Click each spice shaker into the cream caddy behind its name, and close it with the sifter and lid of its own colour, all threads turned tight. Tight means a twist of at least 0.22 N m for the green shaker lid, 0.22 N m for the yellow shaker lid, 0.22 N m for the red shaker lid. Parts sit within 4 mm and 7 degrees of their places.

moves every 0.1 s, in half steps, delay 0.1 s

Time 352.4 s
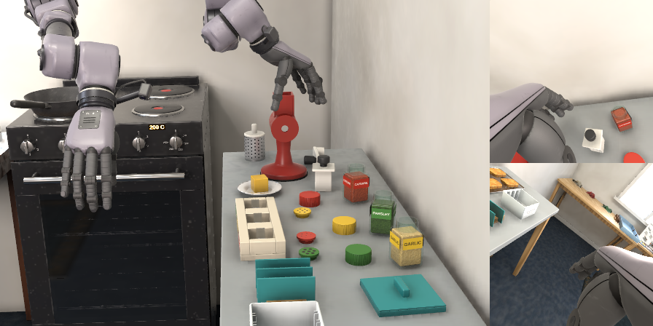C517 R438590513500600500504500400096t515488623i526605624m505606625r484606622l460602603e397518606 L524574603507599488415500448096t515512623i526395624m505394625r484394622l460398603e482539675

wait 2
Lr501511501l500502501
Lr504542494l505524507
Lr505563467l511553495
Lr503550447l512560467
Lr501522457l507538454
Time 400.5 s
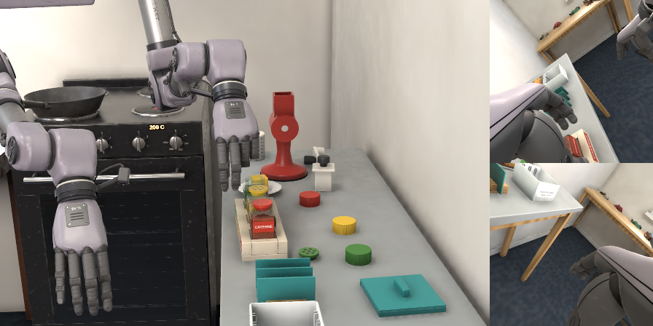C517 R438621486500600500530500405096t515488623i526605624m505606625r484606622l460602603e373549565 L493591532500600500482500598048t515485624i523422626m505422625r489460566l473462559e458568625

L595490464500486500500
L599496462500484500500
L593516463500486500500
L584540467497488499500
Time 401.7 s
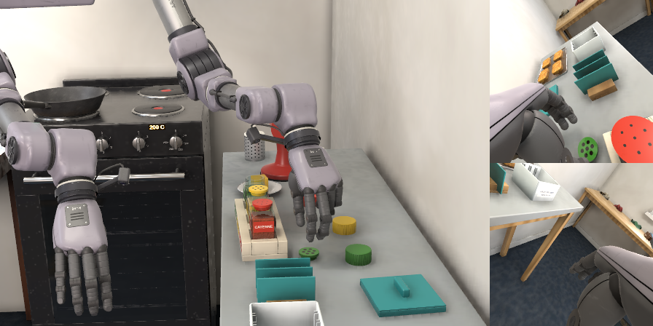C517 R438621486500600500530500405096t515488623i526605624m505606625r484606622l460602603e374549565 L523611520500600500468500595048t515485624i523422626m505422625r489460566l473462559e473560611

L500504500500498500500t500499500i500501500
R500500500 L500524500
L499546498t501494500i500503500m500502500r500500499l500500499
L499554498t500499500i500502500m500501500r500500501l500500501
L500548500t500497500i500504500m500504500
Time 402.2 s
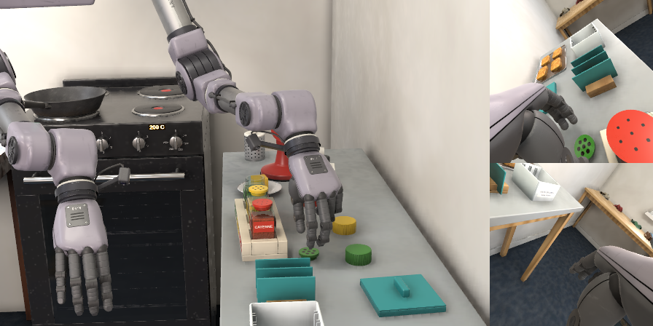C517 R438621486500600500530500405096t515488623i526605624m505606625r484606622l460602603e374549565 L523617520500600500467500595044t515482624i523423626m505422625r489460565l473462559e471559610

L502528499t500496500i499506500m500505500r500500501l500500501
L500514500t500496500
Lt500496500i499506500m500505500
Lt500497500i499506500m500505500
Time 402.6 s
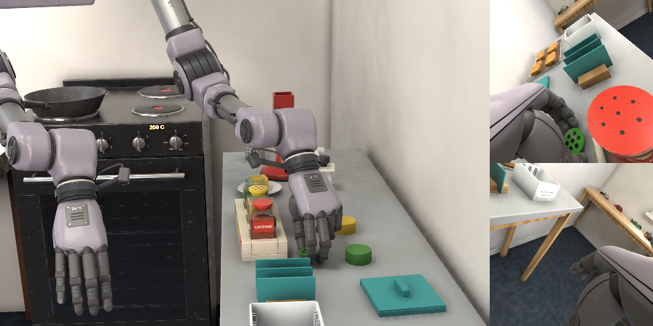C517 R438621486500600500530500405096t515488623i526605624m505606625r484606622l460602603e374549565 L523623520500600500467500595035t515478624i523429626m505427625r489460567l473462560e471559608

Lt500497500i499506500m500505500
Lt500501500i500502499m500501500
L501498502t500495499i500503499m500501499r500500499l500500499
L501478502t501490498i500504499m500502499r500500497l500500497
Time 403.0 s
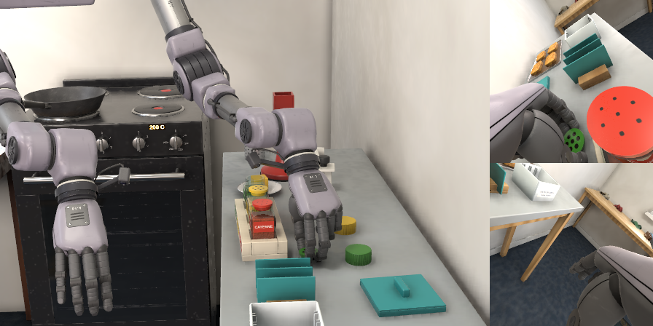C517 R438621486500600500530500405096t515488623i526605624m505606625r484606622l460602603e374549565 L523623520500600500467500595032t515479625i522433626m505431625r489460567l473462560e471559609

L499450503500498500500t501487498i500505499m500504499
L495424509500492500500i500506499r500500497l500500497
L489410520500484500500t501489498i499507498m500506498r500500497l500500498
L478412543500470500500r500500497l500500498
